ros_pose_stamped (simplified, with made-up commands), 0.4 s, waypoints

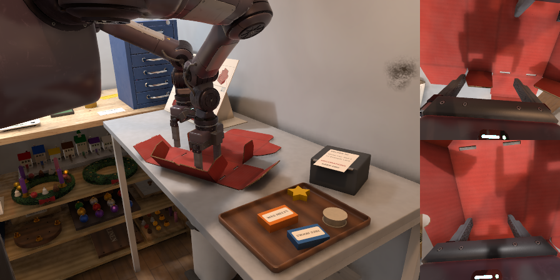R 504 -33 15, 0 0 -100, 100 0 0, 80. L 593 112 48, 1 0 -100, -100 0 -1, 110. Base. Camera -201 -569 441, 75 56 -36, 58 -81 -5
right_pose: {position: {x: 0.5045, y: -0.0334, z: 0.0147}, orientation: {x: -0.708, y: -0.707, z: 0.000, w: 0.001}}
right_gripper: {position: 0.0797}
left_pose: {position: {x: 0.5927, y: 0.1124, z: 0.0475}, orientation: {x: -0.708, y: 0.706, z: -0.002, w: 0.003}}
left_gripper: {position: 0.1100}
base: {forward: 0.0000, left: 0.0000, turn_left: 0.000}

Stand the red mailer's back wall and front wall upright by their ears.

right_pose: {position: {x: 0.5047, y: -0.0344, z: -0.0008}, orientation: {x: -0.707, y: -0.707, z: 0.000, w: 0.001}}
right_gripper: {position: 0.0801}
left_pose: {position: {x: 0.5751, y: 0.1126, z: 0.0675}, orientation: {x: -0.705, y: 0.707, z: 0.038, w: -0.035}}
